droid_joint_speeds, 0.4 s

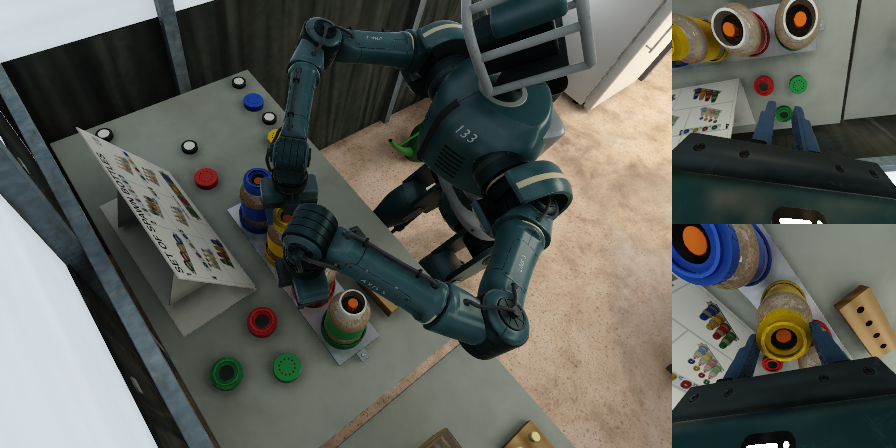R joints 103 2 -99 73 105 -86 -16, 478 52 169, 0 0 -100, -100 9 0, 66. L joints 108 45 -88 81 101 -107 38, 508 276 283, 0 0 -100, 0 100 0, 23. Torso joints 351. Base. Camera 616 550 996, -24 -47 -85, -95 28 12

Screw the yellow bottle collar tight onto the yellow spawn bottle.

[0.12, -0.01, -0.17, 0.02, 0.17, 0.13, 2.11, 0.55, 0.01, 0.00, 0.00, 0.00, 0.00, -0.01, 0.00, 0.79, -0.003, 0.000, 0.000, 0.000]
